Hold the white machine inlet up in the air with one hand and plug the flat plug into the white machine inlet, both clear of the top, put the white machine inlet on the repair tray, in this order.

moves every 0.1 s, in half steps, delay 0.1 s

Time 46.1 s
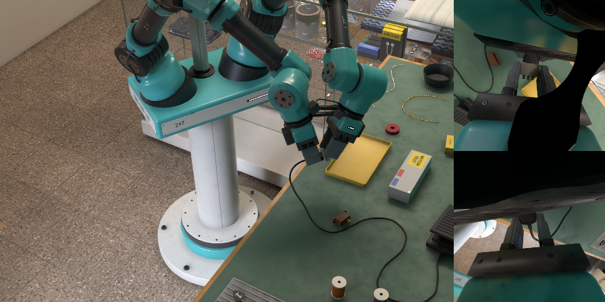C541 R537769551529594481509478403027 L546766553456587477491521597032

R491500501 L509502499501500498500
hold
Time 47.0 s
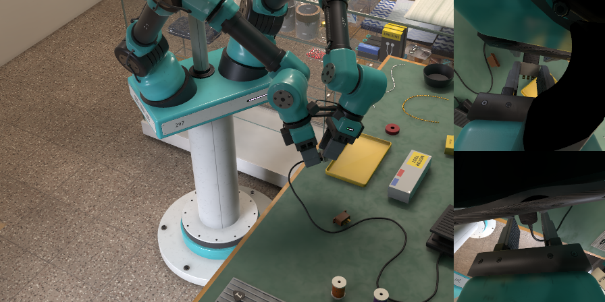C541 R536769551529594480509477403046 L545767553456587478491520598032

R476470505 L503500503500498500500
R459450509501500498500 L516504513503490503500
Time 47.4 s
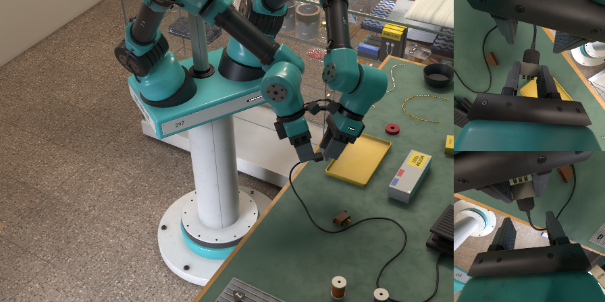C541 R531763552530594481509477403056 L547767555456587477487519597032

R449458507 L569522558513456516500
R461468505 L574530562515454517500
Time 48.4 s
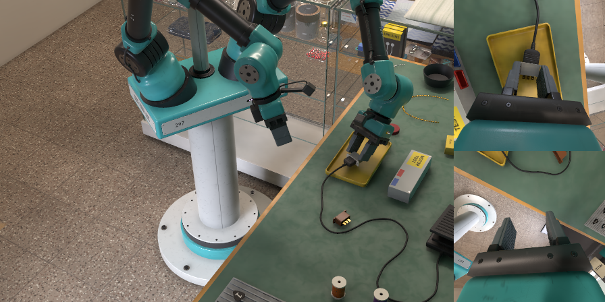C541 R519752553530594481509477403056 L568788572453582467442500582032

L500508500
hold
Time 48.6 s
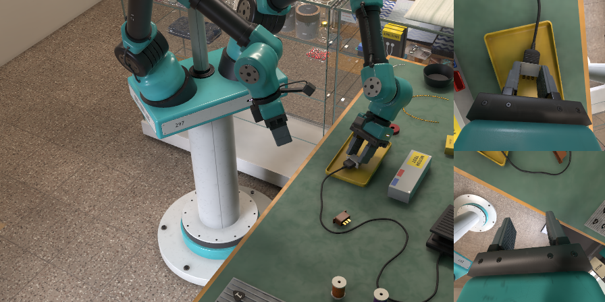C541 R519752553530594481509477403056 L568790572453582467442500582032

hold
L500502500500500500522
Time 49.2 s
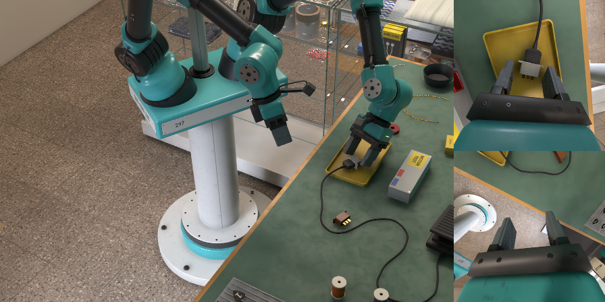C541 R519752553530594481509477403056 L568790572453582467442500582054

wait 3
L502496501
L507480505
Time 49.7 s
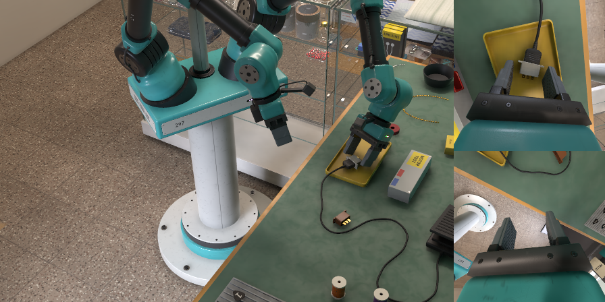C541 R519752553530594481509477403056 L568790572453582467442500582054

L513462510
L517440522
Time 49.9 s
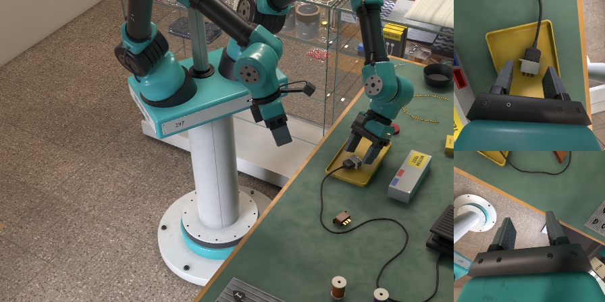C541 R519752553530594481509477403056 L569787573453582467442500582054

L516426535
L506422548
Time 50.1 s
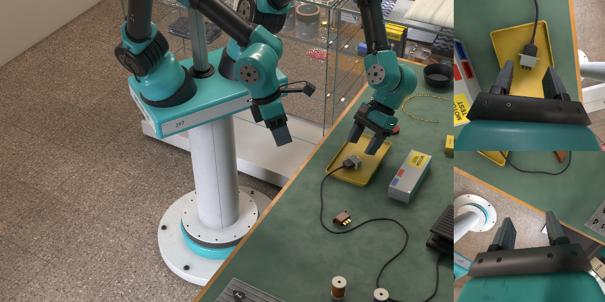C541 R519752553530594481509477403056 L571780576453582466442500582054

L496426555
L493436551
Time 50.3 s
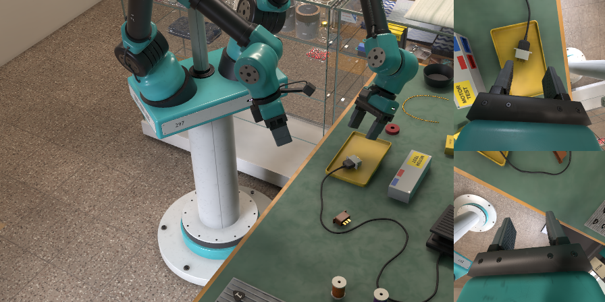C541 R519752553530594481509477403056 L571772582453582466442500582054

L493450543
L494462534
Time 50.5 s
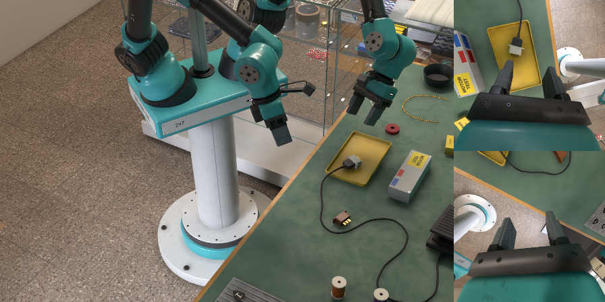C541 R519752553530594481509477403056 L570765587453582466442501582054

L496472524
hold
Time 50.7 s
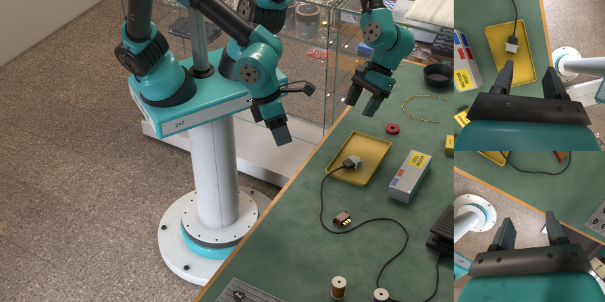C541 R519752553530594481509477403056 L569762590453582466442500582054

L499496502
hold
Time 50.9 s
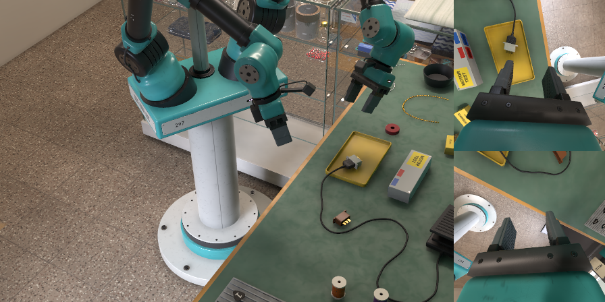C541 R519752553530594481509477403056 L569761591453582467442500582054

hold
hold
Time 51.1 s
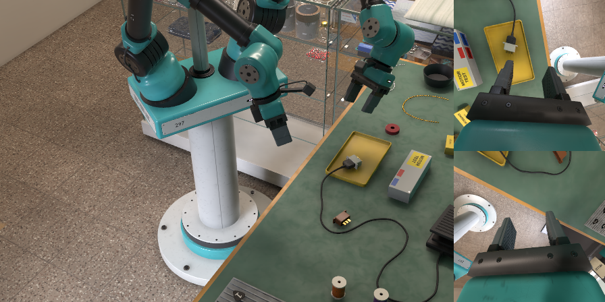C541 R519752553530594481509477403056 L569760591453582467442500582054

hold
hold
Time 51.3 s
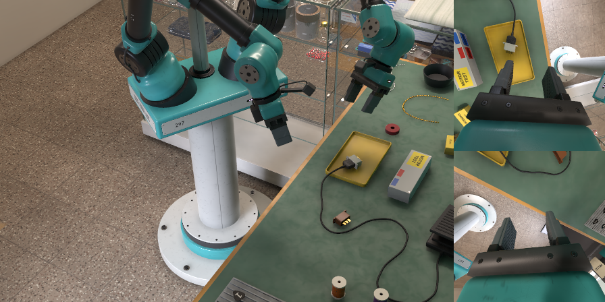C541 R519752553530594481509477403056 L569760591453582467442500582054

hold
hold
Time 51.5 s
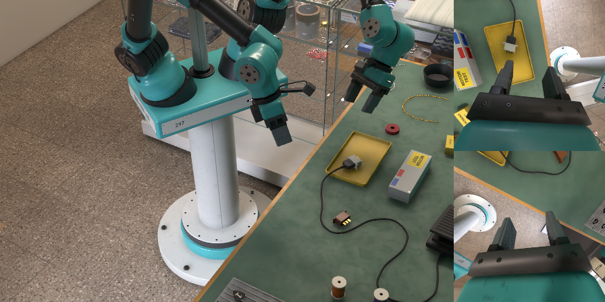C541 R519752553530594481509477403056 L569760591453582467442500582054

done
